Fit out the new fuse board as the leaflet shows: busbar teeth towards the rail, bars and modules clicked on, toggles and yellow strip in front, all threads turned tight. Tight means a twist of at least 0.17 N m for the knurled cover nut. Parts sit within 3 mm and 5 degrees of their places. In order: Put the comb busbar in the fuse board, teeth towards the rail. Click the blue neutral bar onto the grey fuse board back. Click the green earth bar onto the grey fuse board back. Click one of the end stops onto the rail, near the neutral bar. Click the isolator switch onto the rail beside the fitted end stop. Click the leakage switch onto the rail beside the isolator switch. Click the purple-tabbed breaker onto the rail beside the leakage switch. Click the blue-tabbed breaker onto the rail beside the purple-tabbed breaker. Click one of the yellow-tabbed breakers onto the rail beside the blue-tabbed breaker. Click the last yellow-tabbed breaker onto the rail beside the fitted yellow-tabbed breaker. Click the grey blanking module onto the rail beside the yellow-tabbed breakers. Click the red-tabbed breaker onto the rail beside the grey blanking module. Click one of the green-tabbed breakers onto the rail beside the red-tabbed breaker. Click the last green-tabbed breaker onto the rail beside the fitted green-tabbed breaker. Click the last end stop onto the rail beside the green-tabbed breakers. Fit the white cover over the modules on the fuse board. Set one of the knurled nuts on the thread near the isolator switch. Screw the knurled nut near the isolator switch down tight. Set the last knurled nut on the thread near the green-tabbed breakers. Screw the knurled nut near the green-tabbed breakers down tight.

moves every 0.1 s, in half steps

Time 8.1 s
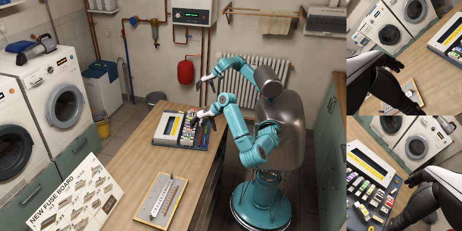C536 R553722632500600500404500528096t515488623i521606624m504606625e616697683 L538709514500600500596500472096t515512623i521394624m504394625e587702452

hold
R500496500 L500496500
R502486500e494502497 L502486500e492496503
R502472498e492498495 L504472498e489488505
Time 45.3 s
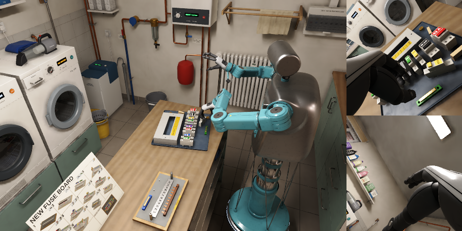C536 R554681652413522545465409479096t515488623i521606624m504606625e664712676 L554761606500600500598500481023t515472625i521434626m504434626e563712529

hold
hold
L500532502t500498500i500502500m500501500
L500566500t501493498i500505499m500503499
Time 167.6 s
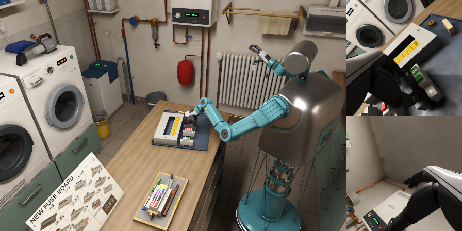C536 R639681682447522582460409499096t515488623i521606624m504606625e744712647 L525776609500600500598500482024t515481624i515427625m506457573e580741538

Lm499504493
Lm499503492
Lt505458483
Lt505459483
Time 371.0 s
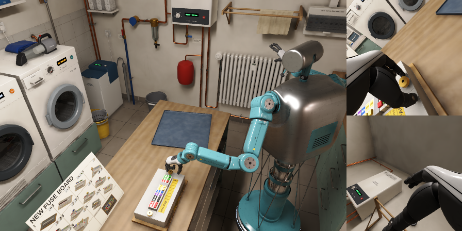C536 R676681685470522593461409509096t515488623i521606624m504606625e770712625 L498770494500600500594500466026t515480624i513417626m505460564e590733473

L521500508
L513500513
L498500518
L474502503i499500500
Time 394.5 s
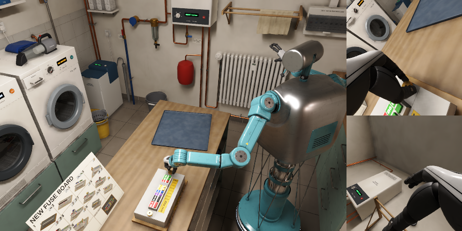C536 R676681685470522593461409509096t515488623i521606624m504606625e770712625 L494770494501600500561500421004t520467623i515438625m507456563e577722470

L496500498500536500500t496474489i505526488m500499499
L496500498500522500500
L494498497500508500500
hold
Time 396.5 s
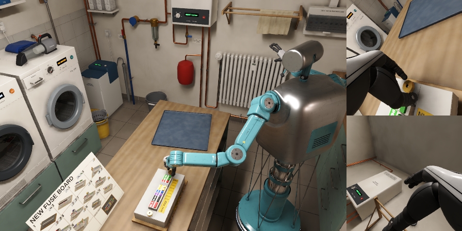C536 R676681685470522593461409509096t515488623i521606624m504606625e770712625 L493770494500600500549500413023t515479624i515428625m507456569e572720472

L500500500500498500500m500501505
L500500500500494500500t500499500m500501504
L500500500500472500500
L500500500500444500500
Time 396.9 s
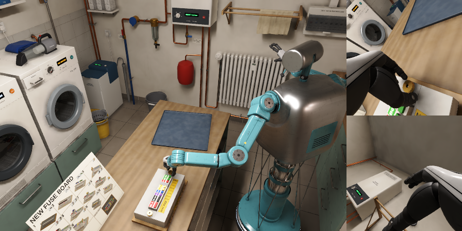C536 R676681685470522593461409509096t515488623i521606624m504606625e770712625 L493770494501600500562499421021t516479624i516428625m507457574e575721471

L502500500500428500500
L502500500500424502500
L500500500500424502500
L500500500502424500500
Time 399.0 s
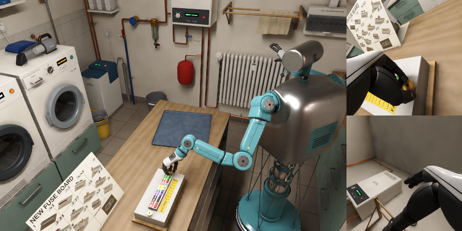C536 R676681685470522593461409509096t515488623i521606624m504606625e770712625 L493770494500600500593500537012t515472624i515434625m507457574e584735478

Lt500496500i500504500
Lt500501500i500504500
Lt501493498i501507498
Lt502481494i503518494m500500497
Lt503471489i505527488
L500500500500510500500t503471489i505527488m500500497
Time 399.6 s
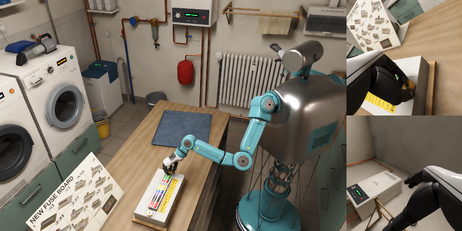C536 R676681685470522593461409509096t515488623i521606624m504606625e770712625 L493771494500600500593500536007t515470624i515437625m507456571e584735478

L500498500500520500500t504471489i505528488m500500497
L500498500500526500500m500500497
L500500500500528500500t503471488m500500497
L500500500500528500500m500500497
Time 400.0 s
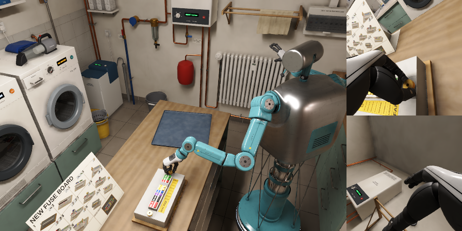C536 R676681685470522593461409509096t515488623i521606624m504606625e770712625 L493771494500600500598500518007t516469624i515437625m507456568e585733475

L500500500500528500500
L500500500500528500500m500500497
L498500500500528500500
L498500500500528500500
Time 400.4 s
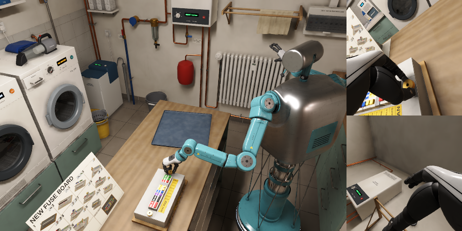C536 R676681685470522593461409509096t515488623i521606624m504606625e770712625 L493771493500600500600500497007t516469624i515437625m507456565e586730472

L500498500500528500500t501472488i505528487m500499498
L500500500502528500500
L498500500502526500500
L500498500500518500500
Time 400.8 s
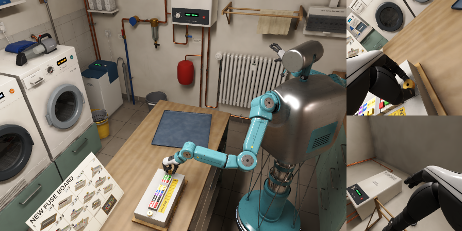C536 R676681685470522593461409509096t515488623i521606624m504606625e770712625 L493771493500600500597500477008t515469624i518437625m507455563e586727469

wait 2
L500500500500500500500
Lt504472488
hold
L500500500500510500500
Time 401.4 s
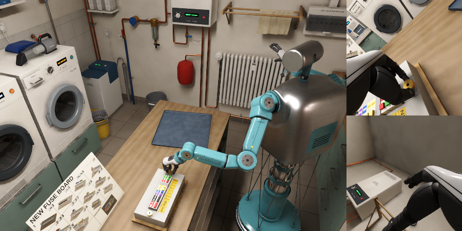C536 R676681685470522593461409509096t515488623i521606624m504606625e770712625 L493771493500600500597500476008t515469624i518437625m507455563e586727469

L500498500500524500500
L500498500500530500500
L500500500500532500500
L500500500500532500500
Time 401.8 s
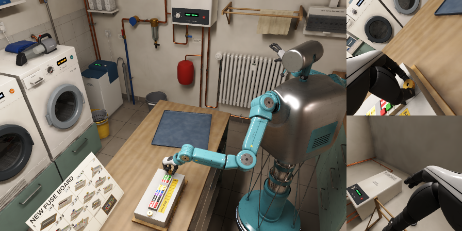C536 R676681685470522593461409509096t515488623i521606624m504606625e770712625 L493771493500600500590500457007t515469624i518437625m507455563e584724468

L500498500500530500500
L500498502500520500500
Lt505472488
hold
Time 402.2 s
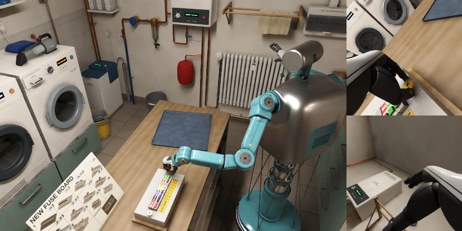C536 R676681685470522593461409509096t515488623i521606624m504606625e770712625 L493770493500600500583500444008t516469624i518437625m507455563e582723468

hold
L500500500500514500500
L500500500500526500500
L500500502500530498500
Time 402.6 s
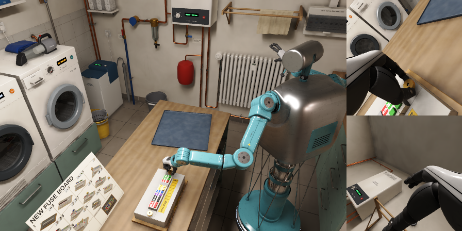C536 R676681685470522593461409509096t515488623i521606624m504606625e770712625 L493771493500600500575500434008t517469624i518437625m507455563e580722468

L502498502500530498500
L502498502500532500500
L502500502500530500500
L502498502500518500500
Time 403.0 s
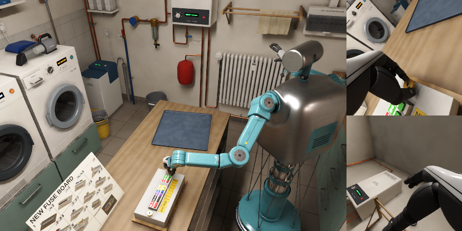C536 R676681685470522593461409509096t515488623i521606624m504606625e770712625 L493771493500600500559500420008t517469624i517437625m507455563e576720470

hold
hold
L502500502500512500500
L502500502500522500500
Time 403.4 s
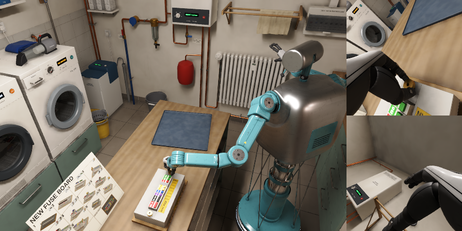C536 R676681685470522593461409509096t515488623i521606624m504606625e770712625 L493771494499600500554501416008t517469624i517437625m507455563e574720471

L502498502500516498500
hold
hold
L502498500500500500500
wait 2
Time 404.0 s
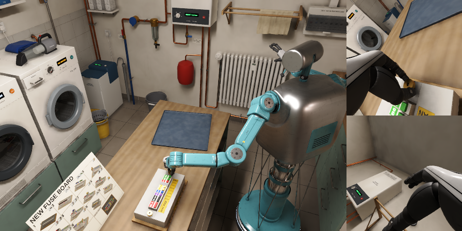C536 R676681685470522593461409509096t515488623i521606624m504606625e770712625 L493770494500600501549501413008t517469624i517437625m507455563e572719471

hold
Lt503476491i502525490
Lt501490497i500511497
Lt500501500i499500500
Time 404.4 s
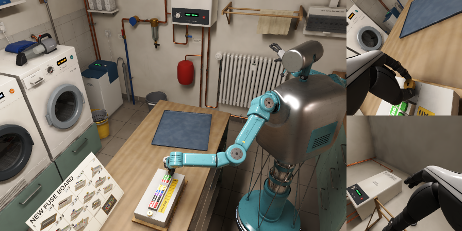C536 R676681685470522593461409509096t515488623i521606624m504606625e770712625 L493770494500600501549501413008t515470624i521437626m507455563e572719471

L502500502498500500500i495498500
Lt502501500i499498500
Lt502501500i499498500
Lt501504500i499496500m500500501
Lt500508500i498493500m500501505
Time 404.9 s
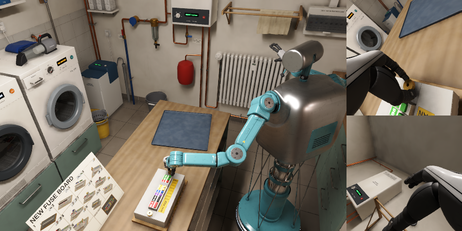C536 R676681685470522593461409509096t515488623i521606624m504606625e770712625 L493770494500600500549500413013t516473624i518434626m507455563e572719471

Lt499507500m500502507
Lt499503500i498497499m499501507
Lm499500506
L502500500500498500500i499500500
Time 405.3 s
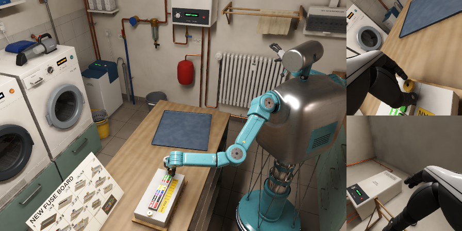C536 R676681685470522593461409509096t515488623i521606624m504606625e770712625 L493770494500600500549500413021t516479624i515429625m506457571e572719471

L502500500500494500500
L502500500500472500500m500500502
L502500500500444500500
L502500500500428500500
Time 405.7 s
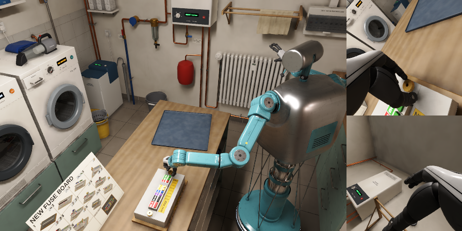C536 R676681685470522593461409509096t515488623i521606624m504606625e770712625 L493771494500600500567500426021t516478624i515428626m506457574e578721469

L500500500500424500500
L500500500502424500500
L500500502502424500500
L500500502500424500500
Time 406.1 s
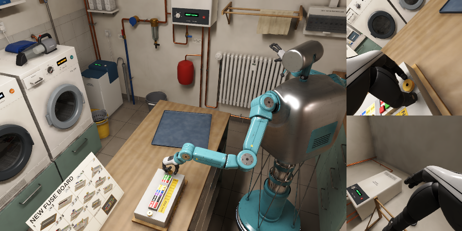C536 R676681685470522593461409509096t515488623i521606624m504606625e770712625 L493771494501600500596499473021t515478624i515428626m506457574e585725468

L498500500500424500500e505540531
L498500500500424500500
L500500500500426500500
L500500500500448502500
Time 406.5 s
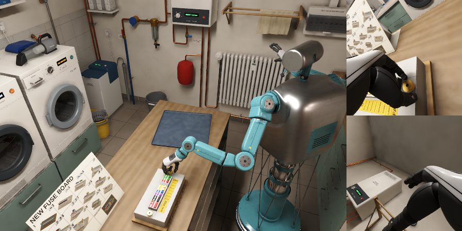C536 R676681685470522593461409509096t515488623i521606624m504606625e770712625 L493770494500600501596499528021t515478624i515428626m506457574e585733475

L500500500498478500500
hold
L500500498500500500500
hold
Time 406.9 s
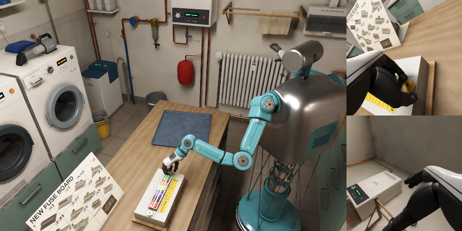C536 R676681685470522593461409509096t515488623i521606624m504606625e770712625 L493770494500600500593500537021t515478624i515428626m506457574e584734477

L500500500t500499500i500502500
Lt500496500i500506500
hold
Lt500496501i500506500
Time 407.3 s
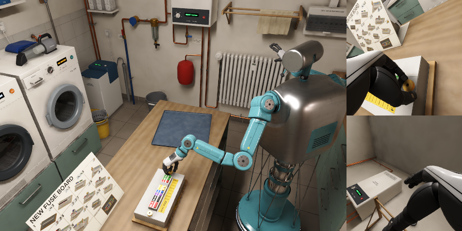C536 R676681685470522593461409509096t515488623i521606624m504606625e770712625 L493770494500600500593500537015t516475624i515433626m506457574e584734477

Lt499497501i500506500
Lt499496500i500506500
Lt500494500i500502500
L500500500t500494499i500501499
Lt501497499i501506498
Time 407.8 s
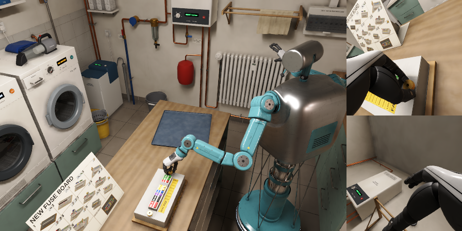C536 R676681685470522593461409509096t515488623i521606624m504606625e770712625 L493770494500600500593500537009t515470625i515435626m506457574e584734477

Lt501486495i503518494m500500498
Lt503476491i505529489m500500497
Lt503470488i506532486m500500497
Lm500500497
Lm500500497
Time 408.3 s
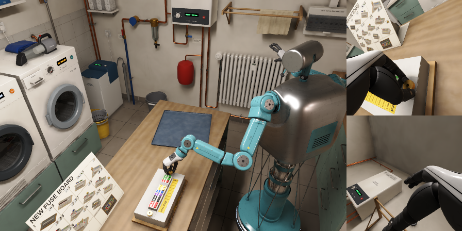C536 R676681685470522593461409509096t515488623i521606624m504606625e770712625 L493770494500600500593500537007t515470624i515438625m506457571e584734477

Lm500500497
Lm500500497
hold
Lm500500497
L500500500500502500500
L500500500500514500500m500500497
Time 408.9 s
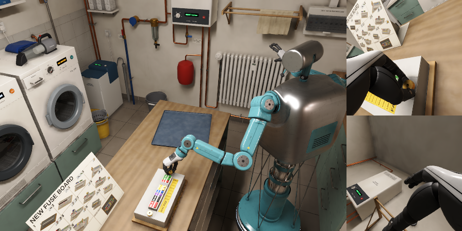C536 R676681685470522593461409509096t515488623i521606624m504606625e770712625 L493770494500600500593500537007t515470624i515438625m506456566e584734477

L502500500500528500500
L502500500500536500500m500499498
L500500500500538500500
L500500502500538500500
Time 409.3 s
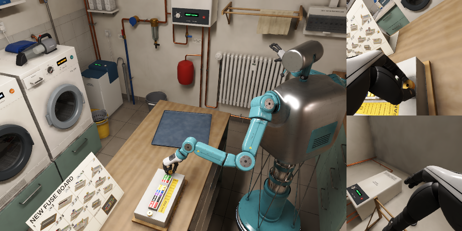C536 R676681685470522593461409509096t515488623i521606624m504606625e770712625 L493770494500600500599500513008t515470624i515438625m506456564e586731473

L502500500500538500500
L502500500500538500500
L500500500500538498500
L500500502500538498500
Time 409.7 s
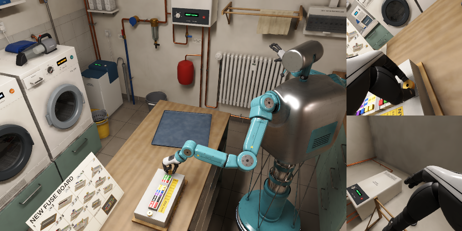C536 R676681685470522593461409509096t515488623i521606624m504606625e770712625 L493770494500600500599500485008t515470624i515438625m506455564e586727469

L502500500500538500500
L502500500500538500500
L502500500500538500500
L502500500500538500500
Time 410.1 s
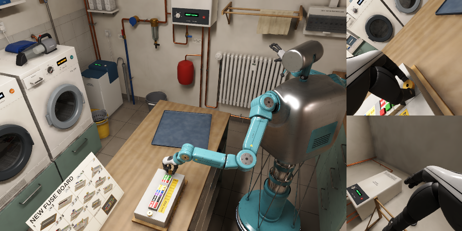C536 R676681685470522593461409509096t515488623i521606624m504606625e770712625 L493770494500600500591500458008t515469624i515438625m506455564e584723467

L500500500500538500500
L500500500500538498500
L502500500500538498500
L502500500500538500500
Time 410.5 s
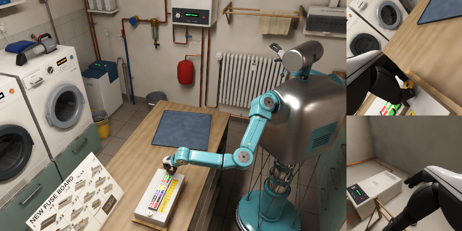C536 R676681685470522593461409509096t515488623i521606624m504606625e770712625 L493770494500600500575500434008t515469624i515438625m506455564e580721468

L502500500500540500500
L502500500500540500500
L502500500500538500500
L502498500498524500500
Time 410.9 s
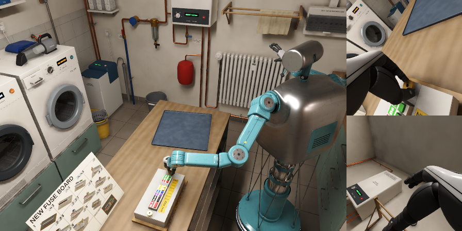C536 R676681685470522593461409509096t515488623i521606624m504606625e770712625 L493770494500600501553501415008t515469624i515438625m506455564e574719470

L500498500498510500500
hold
L502500500
Lt503475490i505527489m500500499
Lt501489497i502512497
Lt500501500i500499500m500500501
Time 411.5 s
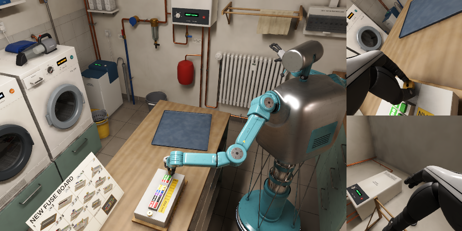C536 R676681685470522593461409509096t515488623i521606624m504606625e770712625 L493770494500600500550500413009t515470624i515437626m506455563e573718471

Lm500500501
Lt500502500i500499500
L500500500t500502500i500499500
Lt500504500i500496500
Lt500507500i500491499m500501505
Lt500505500i500493499m500500504
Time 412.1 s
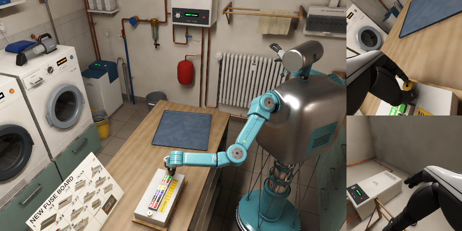C536 R676681685470522593461409509096t515488623i521606624m504606625e770712625 L493770494500600500550500413016t515475624i515432626m506456565e573718471

Lm500500503
Li500499500m500500506
L500500500500498500500
L500500500500494500500
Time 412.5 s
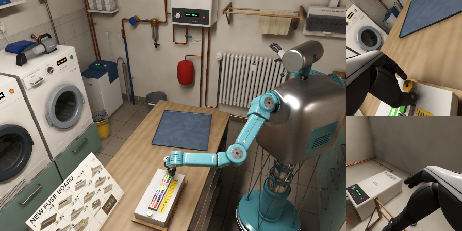C536 R676681685470522593461409509096t515488623i521606624m504606625e770712625 L493770494500600500550500413021t515478624i515427625m506456572e573718471

L500500500500472500500i500501500m500500502
L500500500500444500500
L500500498500428500500m500500501
L500500500500424500500
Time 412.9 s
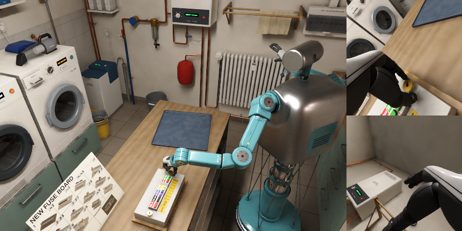C536 R676681685470522593461409509096t515488623i521606624m504606625e770712625 L493770494500600499577499436021t515478624i515428625m506456574e580720467

L500500502502424500500
L500500502502424500500
L500500500500424500500
L500500500500424502500
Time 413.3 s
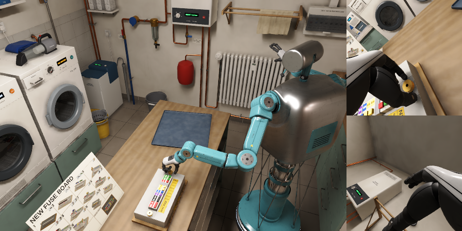C536 R676681685470522593461409509096t515488623i521606624m504606625e770712625 L493771494501600500599499487021t515478624i515428625m506456574e585725467

L500500500500424502500
L500500500500426500500
L498498500500448500500
L498498500500478500500
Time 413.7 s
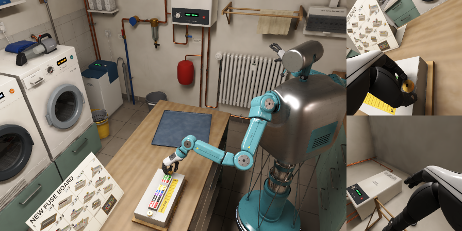C536 R676681685470522593461409509096t515488623i521606624m504606625e770712625 L493770494500600500594500535021t515478624i515428625m506456574e583732474

hold
hold
L502502500498500500500t500498500i500501500
L502502498t500495500i500504500
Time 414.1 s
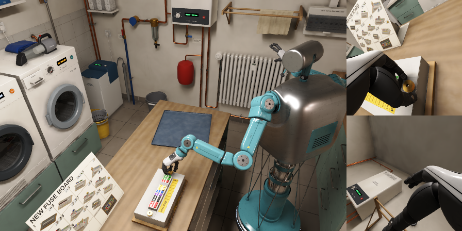C536 R676681685470522593461409509096t515488623i521606624m504606625e770712625 L493770494500600500593500537021t515478624i515428625m506456574e583732475

hold
Lt500496500i500504500
Lt500496500i500504500
Lt500496500i500504500
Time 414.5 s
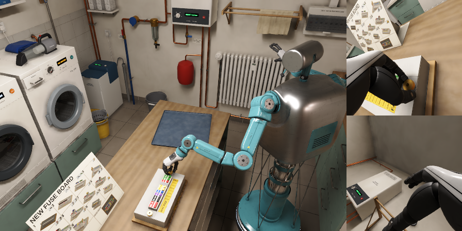C536 R676681685470522593461409509096t515488623i521606624m504606625e770712625 L493770494500600500593500537012t515472624i515433625m506456574e583732475

Lt500496500i500504500
Lt500496500i500505500
Lt500496499i500505499
Lt501484495i502516495m500500498
Lt503474489i505526489m500500497
L500500500500502498500t503471487i505528487m500500497
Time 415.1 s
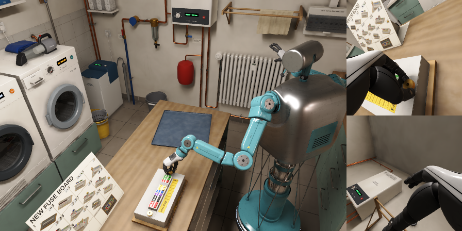C536 R676681685470522593461409509096t515488623i521606624m504606625e770712625 L494771493500600499593500537007t515468624i521437625m506456572e583732475

L500500502500512500500t503471488i503529487m500500497
L498500504500522500500m500500497
L500498502500528500500t506471488m500500497
L500500500500530500500t507471488m500500497
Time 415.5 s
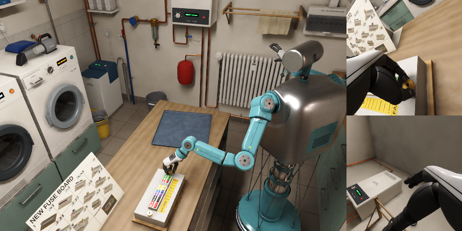C536 R676681685470522593461409509096t515488623i521606624m504606625e770712625 L493771494500600499598500522007t514468624i518437625m506456568e584730472

L500500500500528500500
L500500500500528500500m500500497
L500500502502528500500
L500500502502528500500m500500497
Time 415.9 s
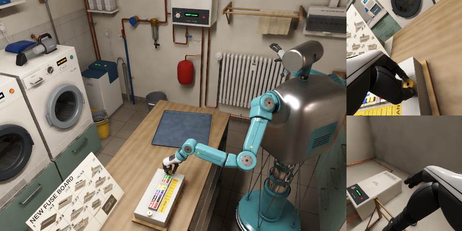C536 R676681685470522593461409509096t515488623i521606624m504606625e770712625 L493771493500600500600500502007t517469624i517437625m507456565e586728469

L500500502500530500500
L500500502500530500500
L500500502500528500500t501471488m500499499
L500500504500528498500
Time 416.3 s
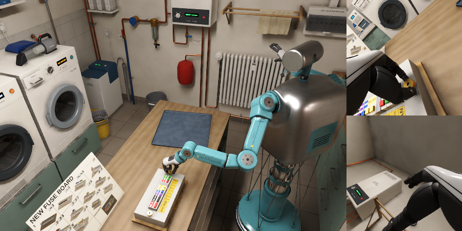C536 R676681685470522593461409509096t515488623i521606624m504606625e770712625 L493771493500600499598500481007t519469624i517437625m507456563e586724467

L500500504500530498500
L502500504500528500500
L502500502502518500500
hold
